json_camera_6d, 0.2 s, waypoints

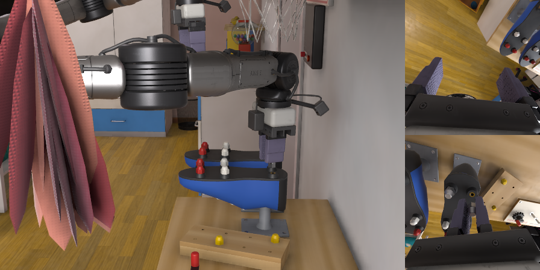R 141 40 1063, 0 96 27, 34 25 -91, 14. L -26 -229 1339, 6 97 24, 27 22 -94, 94. Camera 500, -1 -96 -27
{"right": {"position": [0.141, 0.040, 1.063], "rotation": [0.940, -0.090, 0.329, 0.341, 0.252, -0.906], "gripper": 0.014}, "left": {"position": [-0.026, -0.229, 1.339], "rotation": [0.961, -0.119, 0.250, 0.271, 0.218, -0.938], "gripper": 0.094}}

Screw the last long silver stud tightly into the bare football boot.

{"right": {"position": [0.146, 0.041, 1.064], "rotation": [0.895, -0.125, 0.427, 0.445, 0.236, -0.864], "gripper": 0.000}, "left": {"position": [-0.027, -0.228, 1.338], "rotation": [0.961, -0.118, 0.250, 0.270, 0.217, -0.938], "gripper": 0.094}}
